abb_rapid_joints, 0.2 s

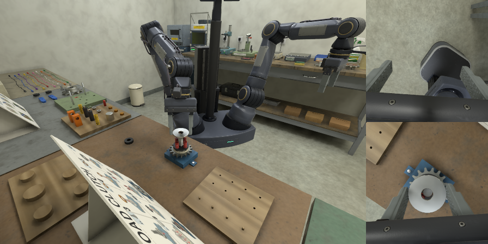R joints 11 -8 21 119 -27 57 30, 366 -236 123, 30 -6 -95, -17 -99 0, 59. L joints 2 -14 -15 92 -23 94 8, 272 420 221, 0 0 -100, 48 -88 0, 110. Torso joints 420. Base. Camera 893 -303 464, -86 13 -49, 15 99 -1
T_ROB_R: MoveAbsJ [10.7,-8.1,21.5,119.4,-27.0,57.2,30.0], vmax, fine, tool0;
T_ROB_R: g_MoveTo 58.9;
T_ROB_L: MoveAbsJ [2.1,-14.0,-15.2,92.4,-23.0,94.2,8.5], vmax, fine, tool0;
T_ROB_L: g_MoveTo 110.0;
Set_torso [420.3];
Set_base [0.0,0.0,0.0];

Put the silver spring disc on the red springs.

T_ROB_R: MoveAbsJ [10.9,-7.9,21.0,119.7,-26.6,56.4,29.5], vmax, fine, tool0;
T_ROB_R: g_MoveTo 53.6;
